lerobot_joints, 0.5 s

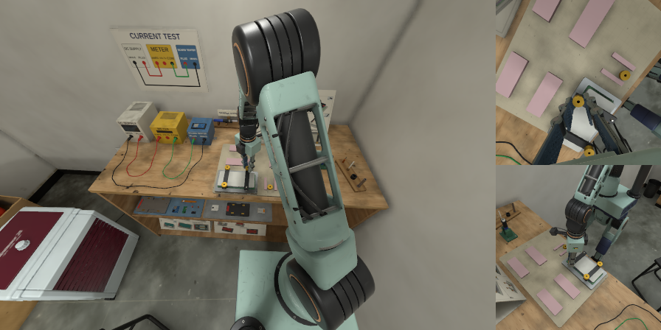R joints -31 36 -15 106 14 39 51, 483 159 78, 0 0 -100, -68 -74 0, 24. Torso joints 361. Base. Camera -4 138 691, 63 3 -78, 4 -100 0
{"j1.pos": -31.4, "j2.pos": 36.0, "j3.pos": -15.1, "j4.pos": 106.4, "j5.pos": 13.6, "j6.pos": 39.2, "j7.pos": 51.2, "grip.pos": 17, "t1.pos": 360.6, "forward.pos": 0.0, "left.pos": 0.0, "turn_left.pos": 0.0}

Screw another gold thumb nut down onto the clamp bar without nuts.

{"j1.pos": -43.4, "j2.pos": 39.0, "j3.pos": -30.6, "j4.pos": 106.7, "j5.pos": 28.9, "j6.pos": 42.0, "j7.pos": 101.4, "grip.pos": 11, "t1.pos": 360.4, "forward.pos": 0.0, "left.pos": 0.0, "turn_left.pos": 0.0}
